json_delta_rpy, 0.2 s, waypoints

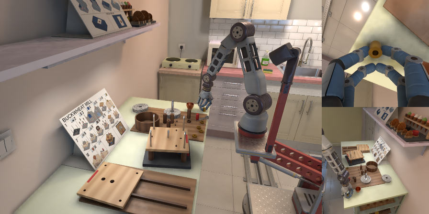R 613 -244 25, 8 -11 -99, 81 58 0, 18, tips 18 -16 146, 18 18 146, -18 7 143, -18 -7 143. Base. Camera 554 1312 746, 22 -88 -43, -97 -25 1

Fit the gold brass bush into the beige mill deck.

{"arm": {"position": {"x": 0.0, "y": 0.0, "z": 0.3}, "grip": 0.02, "thumb": {"thumb_x": 0.0, "thumb_y": 8.9, "thumb_z": -3.1}, "index": {"index_x": 0.0, "index_y": -12.4, "index_z": -4.2}, "middle": {"middle_x": 0.0, "middle_y": -2.1, "middle_z": -1.4}, "ring": {"ring_x": 0.0, "ring_y": 2.7, "ring_z": -0.9}}, "base": {"forward": 0.0, "left": 0.1, "turn_left": 0.0}}
